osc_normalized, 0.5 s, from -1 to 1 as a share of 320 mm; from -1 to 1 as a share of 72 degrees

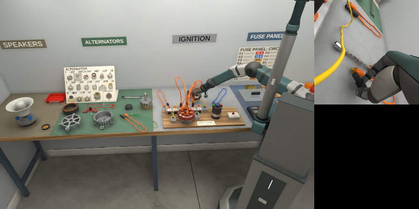R 186 728 891, 27 5 -96, -18 98 1, 6, tips 15 31 125, 16 60 126, 7 44 67. Base. Camera -1138 6 1895, 61 54 -58, 65 -76 -2

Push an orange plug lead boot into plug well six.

[0.042, 0.010, 0.002, 0.040, 0.321, -0.433, 1.00, 0.000, 0.000, 0.000, 0.000, 0.000, 0.000, 0.000, 0.000, 0.000, 0.000, 0.000, 0.000]
